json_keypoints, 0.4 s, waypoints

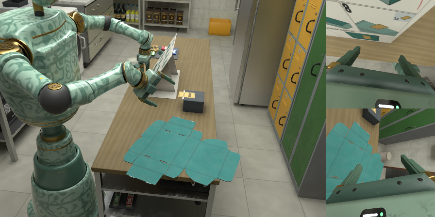R 568 -27 273, 59 54 -60, 52 32 79, 110. L 363 440 131, 0 0 -100, 0 -100 0, 110. Base. Camera 776 -1086 858, -16 84 -52, 98 21 4
{"right": {"points": [497.2, -91.8, 346.0, 533.5, -47.6, 222.1, 601.6, -6.5, 324.9]}, "left": {"points": [362.6, 440.1, 251.1, 362.6, 375.0, 131.1, 362.5, 505.0, 131.1]}, "base": [0.0, 0.0, 0.000]}

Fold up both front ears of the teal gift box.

{"right": {"points": [493.4, -123.9, 359.5, 483.2, -100.6, 225.4, 598.0, -81.0, 283.1]}, "left": {"points": [362.4, 440.1, 251.0, 362.4, 375.0, 131.0, 362.3, 505.0, 131.0]}, "base": [-0.2, 0.2, 0.000]}
